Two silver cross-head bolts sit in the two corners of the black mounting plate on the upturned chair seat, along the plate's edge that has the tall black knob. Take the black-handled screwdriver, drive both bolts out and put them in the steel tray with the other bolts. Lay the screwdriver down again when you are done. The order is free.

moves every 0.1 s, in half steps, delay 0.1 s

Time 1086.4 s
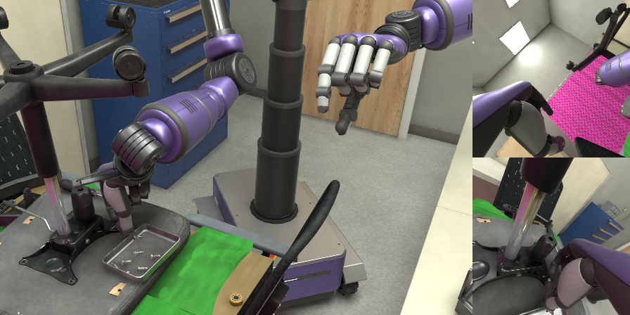C531 R425714518501600498457502590002t529562696i536604698m506576630r483570615l462568604e493639597 L550618496469567432553571546045t527467718i527369720m511424630r483430616l463432604e696570619

Rt500502500i500495500m501500501
Rt500502500i500495500
Rt500503500i500495500
Rt500504500i500495500
Rt500504500i500495500
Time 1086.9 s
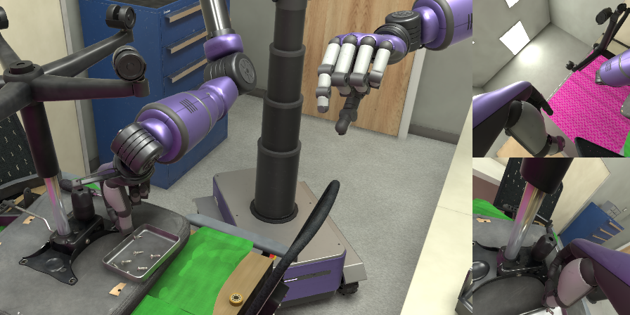C531 R425714518501600498457502590000t529565696i536596699m507576630r483570615l462568604e493639597 L550618496469567432553571546045t527467718i527369720m511424630r483430616l463432604e696570619

Rt500500499i499499499m501501499
Rt501502498i499497497m502501496r499500497l501500497
Ri499498497m502499494r500500495l501501495
Rt501504499i499497499m502500494r500500495
Rm501500494r500500495l501501496
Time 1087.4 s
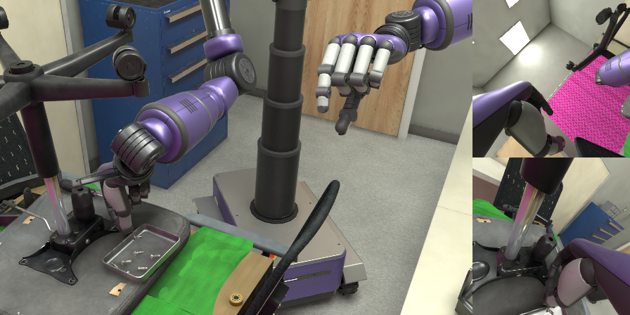C531 R425714518500600498457502590000t530567695i535594697m509576625r483570611l463569600e493639597 L550618496469567432553571546045t527467718i527369720m511424630r483430616l463432604e696570619

Ri499498500m501500494r500501495l501501496
R499500503499500498500t500502499m501500495r500501495l501501496
Ri499498499m501501495r500501496l500501496
Ri499498499r499502497l500501497
hold
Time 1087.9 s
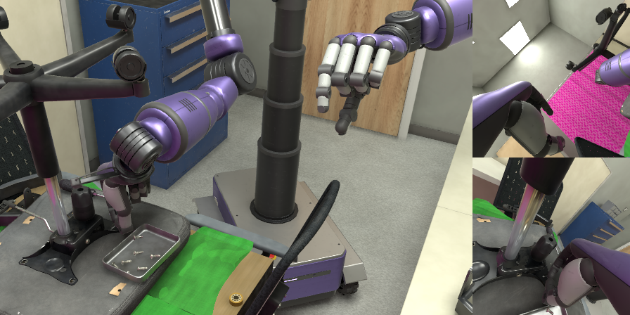C531 R425713518501600498457503590000t530568695i533593697m511577617r483571604l463571594e493639597 L550618496469567432553571546045t527467718i527369720m511424630r483430616l463432604e696570619

Rm500500499r499502498
hold
hold
R501498502
R501494502t499502500
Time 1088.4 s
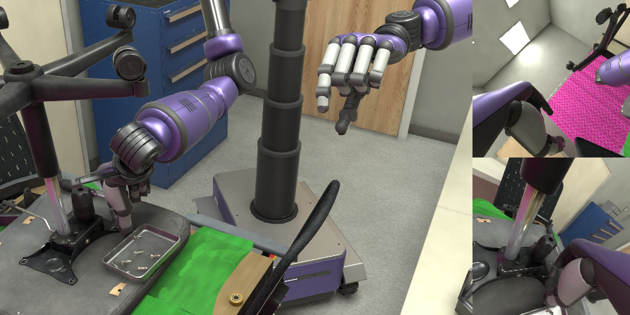C531 R425713518501600498457503590000t529568695i532593697m511577615r482573602l462571593e493639597 L550618496469567432553571546045t527467718i527369720m511424630r483430616l463432604e696570619

R501488502
R499484503e501484477
R499482503t499502499i500498499e505482475
R501482502t501502499e503482476
R500482500t501503499i500497499m500501498r500501498l501501499e502482474
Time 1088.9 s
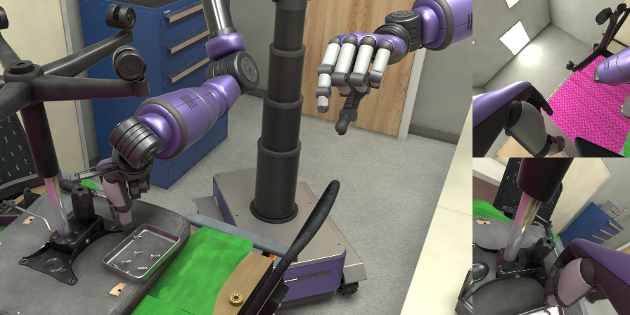C531 R425710518502600497457503590000t528569695i532592697m511577615r482573602l462571593e495638596 L550619496469567432553571546045t527467718i527369720m511424630r483430616l463432604e696570619

R498482501m500501497r500502497l500501498e500480475
R499486503m500501496r500502497l500501497e498482476
R499488503t501501500i500499500m500500498l500500499e498486479
Rt501502500i500498500m500500501r499500500l501500500
Rm500500501
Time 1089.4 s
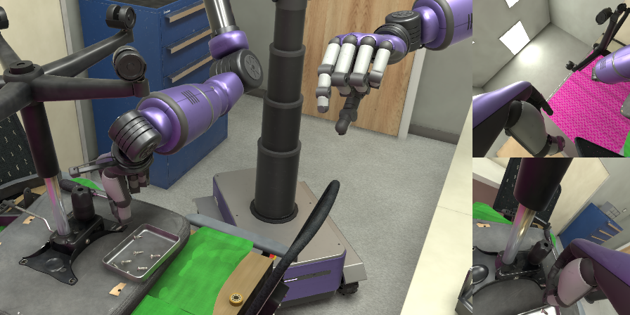C531 R425707518501600498457503590000t529569695i532592697m511578612r483575600l462572591e497636595 L550619496469567432553571546045t527467718i527369720m511424630r483430616l463432604e696570619

Rt501503499i501497499m500501500r500500499l501500500
Rt501504499m500501499r500501498l501500499
Rm500501498l500500499
Ri500496499l500501499
Rt500501499i500498499m500499501r500500501l501500501
Rt500500499i500499499m500499503r500499502l501499502 L500498504
R501498502501504502500t500496500i499505500m500497506r500499503l501497504
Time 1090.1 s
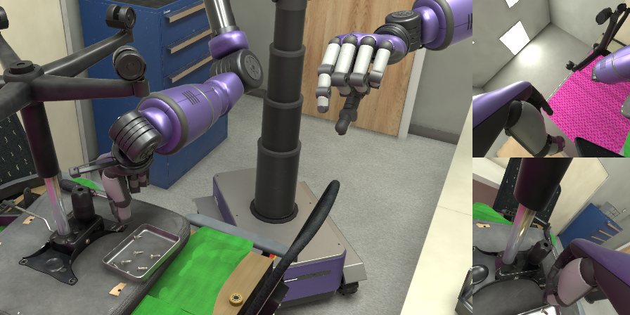C531 R425707518501600498457503590000t529569695i532592698m511578612r483574600l462572591e497636595 L550619496469567432553571546045t527467718i527369720m511424630r483430616l463432604e696570619

R501498502502510504500t500489500i498514500m500496508r501497511l500499504e496478468 L499498503
R502498499501516506500t500485501i498518500m500499509r501498508l500499508
R503500496501518506500i498514500m500500507r500499505l500499506e495468457
R503502496504520507500t500494500m500500505r500500504
R503500496502522508500m500500504r499500504l500500503e490462451
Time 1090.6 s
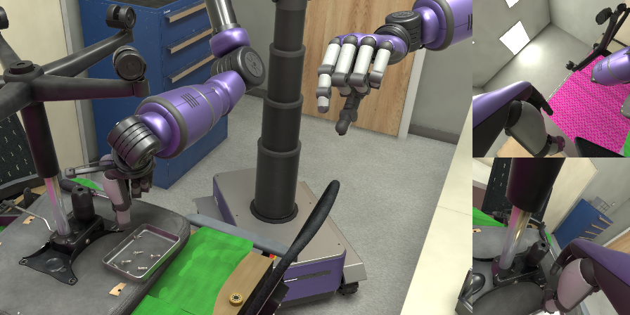C531 R426707517496600500470499596013t529554696i530611698m511575623r483572609l461570599e498631589 L550618496469567432553571546045t527467718i527369720m511424630r483430616l463432604e696570619

R502502499502522508500m500500504l501500503
R503504496502520508500m500500504r499500503l501500503e486464453
R501506497502520508500m500501504r500499503
R503506496501522506500l501499502e477466453
R499506498503520505500m500501502
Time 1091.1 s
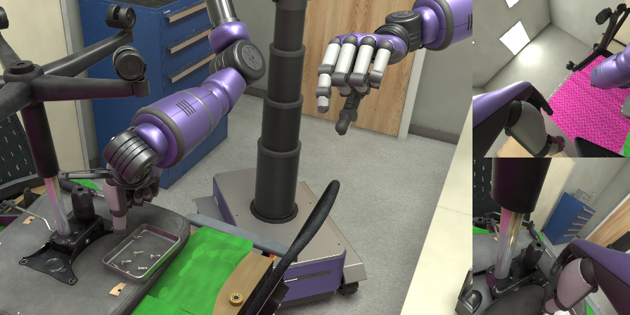C531 R426709516487599504492495599014t529553696i530612698m511576629r483571615l462570603e497625581 L550619496469567432553571546045t527467718i527369720m511424630r483430616l463432604e696570619

R501506497502518504500l501499501
R502506499500514504500
R500502500499510503500e480478470
Rt500501500
R499498503
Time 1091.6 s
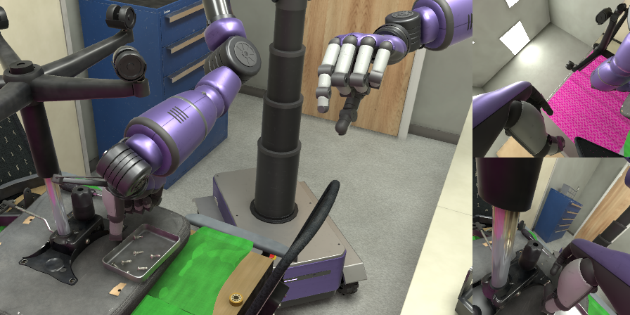C531 R426711515484598508504493600014t529553696i530612698m511576630r483571616l463569604e494621577 L550619496469567432553571546045t527467718i527369720m511424630r483430616l463432604e696570619

hold
R499498503
hold
R499498503500502500500
R499498503
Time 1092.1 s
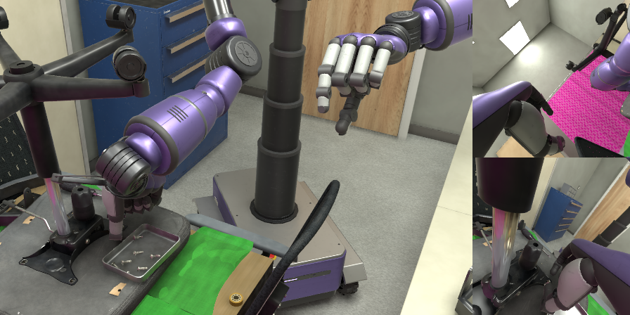C531 R426711515485599507504493600014t529554695i530612698m511576630r483571616l463569604e495621577 L550619496469567432553571546045t527467718i527369720m511424630r483430616l463432604e696570619

hold
R498496501
hold
hold
R500500504
R500508504496498500500
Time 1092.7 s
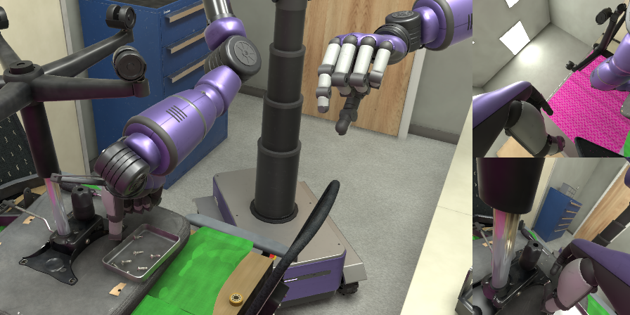C531 R426711515485599508504493600013t529554695i530612698m511576630r483571616l463569604e494621576 L550619496469567432553571546045t527467718i527369720m511424630r483430616l463432604e696570619

R500516504494498501500e485506501
R500518504e476510502
R498516505496500500500e474510498
R500512504e473506496
R499506503e473502492
